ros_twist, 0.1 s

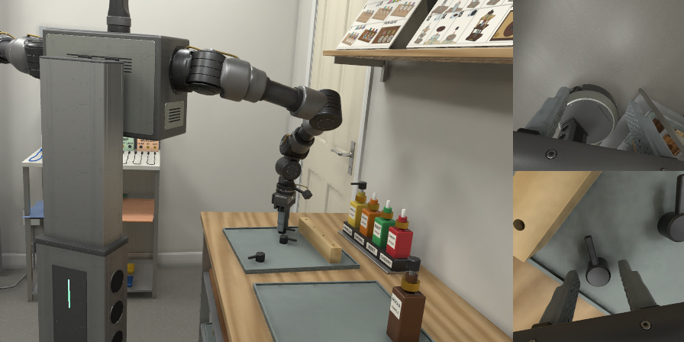R 429 -426 35, 0 0 -100, -100 7 0, 47. L 427 484 234, 0 0 -100, 70 -72 0, 68. Base. Camera -1164 -762 598, 94 26 -22, 29 -96 7

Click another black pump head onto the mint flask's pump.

right_twist: {linear: {x: 0.000, y: 0.001, z: -0.029}, angular: {x: 0.00, y: 0.00, z: 0.00}}
right_gripper: {position: 0.047}
left_twist: {linear: {x: 0.000, y: 0.000, z: 0.000}, angular: {x: 0.00, y: 0.00, z: 0.00}}
left_gripper: {position: 0.068}
cmd_vel: {linear: {x: 0.000, y: 0.000}, angular: {z: 0.00}}
